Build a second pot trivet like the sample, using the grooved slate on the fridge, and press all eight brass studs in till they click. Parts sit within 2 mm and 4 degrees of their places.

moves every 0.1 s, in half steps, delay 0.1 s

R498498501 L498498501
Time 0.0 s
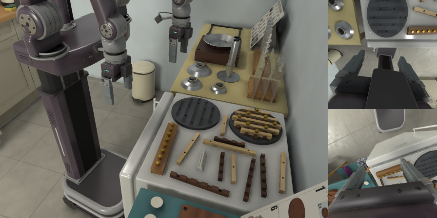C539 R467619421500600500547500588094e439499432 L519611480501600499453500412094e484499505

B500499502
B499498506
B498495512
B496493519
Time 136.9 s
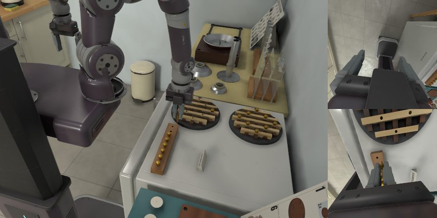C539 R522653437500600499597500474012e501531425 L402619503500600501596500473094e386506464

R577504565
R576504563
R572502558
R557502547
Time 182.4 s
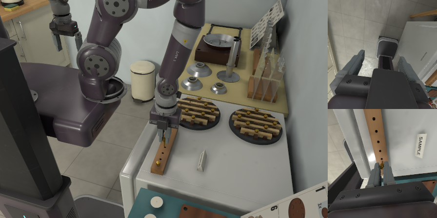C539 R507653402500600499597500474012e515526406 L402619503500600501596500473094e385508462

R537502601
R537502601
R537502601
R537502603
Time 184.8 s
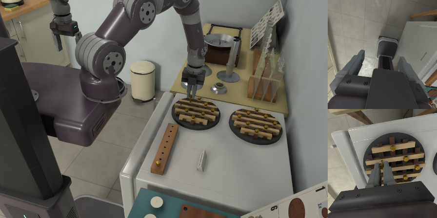C539 R537659478500600500597500474012e511543452 L402619503500600501596500473094e385508462

R498522498
R498522498
R498522498
R498520498
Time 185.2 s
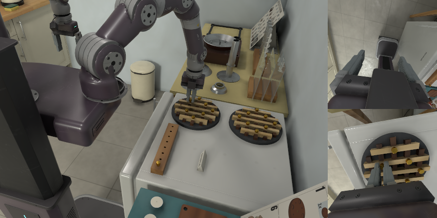C539 R537664478500600500597500474012e512547453 L402619503500600501596500473094e385508462

R498518498
R498520498
R498518498
R500506498
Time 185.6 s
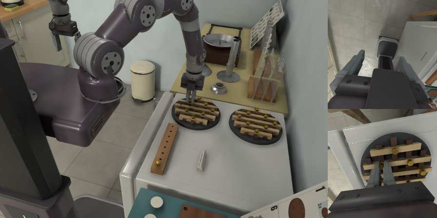C539 R537665478501600501597500474012e512548453 L401619502501600501596500473094e385508463

R500494498
R500492498
hold
hold
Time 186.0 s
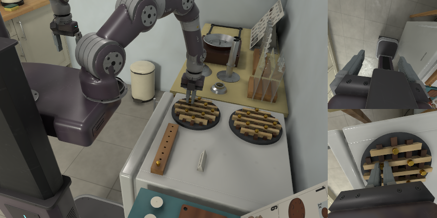C539 R537665478500600500597500474012e512548453 L402619503500600501596500473094e385508462

hold
R498498498
hold
hold
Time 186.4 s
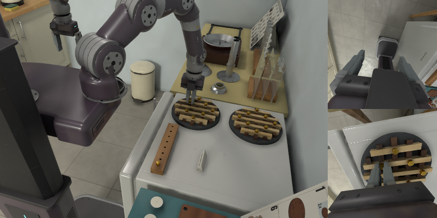C539 R537665478500600500597500474012e512548453 L402619503500600501596500473094e385508462

hold
R498498498500500500512
hold
hold
hold
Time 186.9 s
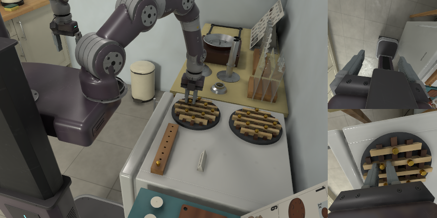C539 R537665478500600500597500474024e512548453 L402619503500600501596500473094e385508462

R498496498
R496490496
R495482489
R489478471
R481478452
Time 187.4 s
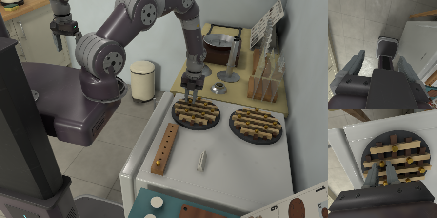C539 R536663476500600500597500474024e512546452 L402619503500600501596500473094e385508462

R472484428
R463492411
R459498401
R459498399
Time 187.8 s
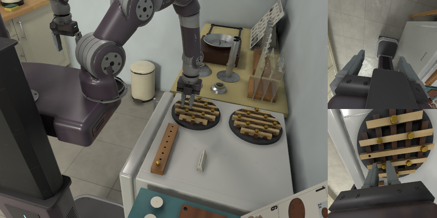C539 R530661461500600501597500474024e512539446 L402619503500600501596500473094e385508462

R459498399
R459498401
R459500401
R459500399
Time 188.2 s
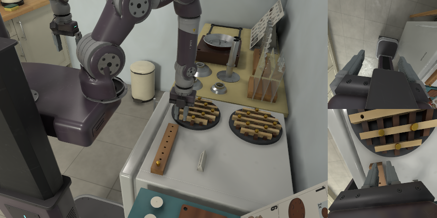C539 R523661440500600500597500474024e513535436 L402619503500600501596500473094e385508462

R457500399
R459498401
R459498401
R459500401
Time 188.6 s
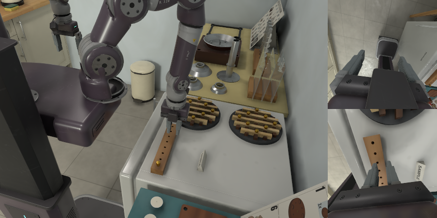C539 R515661422500600501597501474024e517534422 L402619503500600501596500473094e385508462

R459500399
R459500399
R462500405
R465500416
